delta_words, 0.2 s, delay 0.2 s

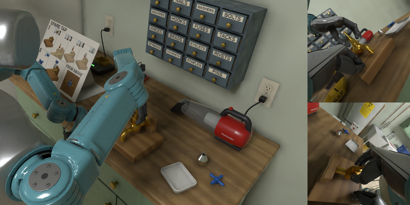R -2 583 783, 0 100 0, 50 0 -86, 34, tips 15 22 124, 24 71 125, 7 72 125. L -92 663 779, 45 87 18, -82 48 -31, 0, tips 15 -49 121, 24 -51 126, 6 -51 125. Base. Camera 713, 6 55 84, 99 -11 0

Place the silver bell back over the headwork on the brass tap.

R up 44 ccw 16 close 1t500501500i500500500m500500500 L left 1 down 8 away 1 tipnear 1 tipleft 1t501491496i497509496m499509496 B500500500
